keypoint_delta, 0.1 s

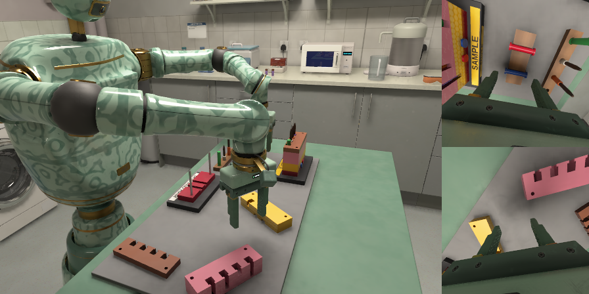R 45 393 546, 0 100 0, -84 -1 -54, 62. L 106 403 948, 0 100 0, -92 0 39, 71. Base. Camera 468, -1 39 92, 100 3 0

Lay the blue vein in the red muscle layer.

R500500500 L498519502501499498501499499
